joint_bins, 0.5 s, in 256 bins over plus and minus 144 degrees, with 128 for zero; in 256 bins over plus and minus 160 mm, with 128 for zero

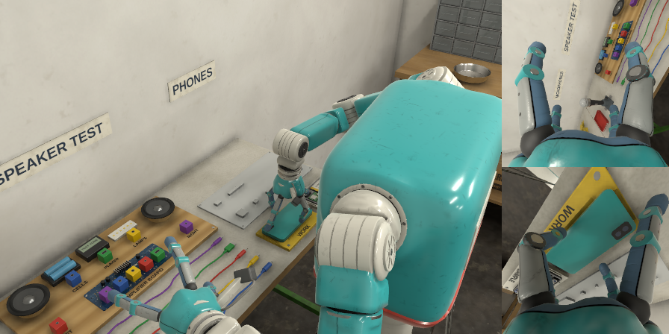R joints 49 33 -64 118 57 -100 91, 329 -115 41, 2 -1 -100, 99 -11 2, 72, tips 0 -43 124, 92 0 112, 0 42 123, -94 0 110. L joints -14 34 81 138 -71 92 -129, 231 468 349, 87 -38 -30, -48 -80 -38, 126, tips 0 73 123, 73 0 123, 0 -73 123, -73 0 123. Torso joints 492. Base. Camera -139 823 902, 43 -70 -56, -86 -52 -2

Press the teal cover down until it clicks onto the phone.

129 130 129 133 126 129 130 255 128 113 128 128 128 128 128 143 128 128 128 128 128 128 128 128 128 128 128 255 128 128 128 128 128 128 128 128 128 128 128 128 128 128 128 128
